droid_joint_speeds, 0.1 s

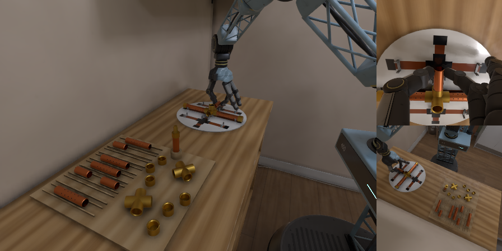R joints 0 45 -50 97 38 59 132, 633 -377 47, -2 1 -100, -97 26 3, 16, tips 0 -21 176, 30 98 176, 0 18 178, -30 103 173. Torso joints 327. Base. Camera 498 631 437, 25 -85 -47, -96 -29 1

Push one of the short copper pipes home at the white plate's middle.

[0.14, 0.01, 0.10, -0.02, 0.12, 0.07, -0.04, 0.99, 0.000, 0.000, 0.000, 0.000, 0.000, 0.000, 0.000, 0.000, 0.000, 0.000, 0.000, 0.000, 0.000, 0.000, 0.000, 0.00]
